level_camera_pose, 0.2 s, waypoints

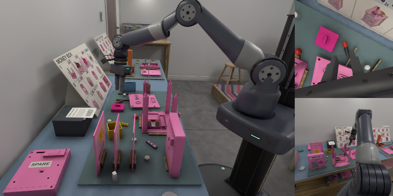R -130 353 833, -4 98 -20, -71 11 70, 28. Base. Camera 443, 2 44 90, 100 -4 0
R467588458496598480429511570028 B500500500

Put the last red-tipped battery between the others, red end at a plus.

R467592458495598480429511570028
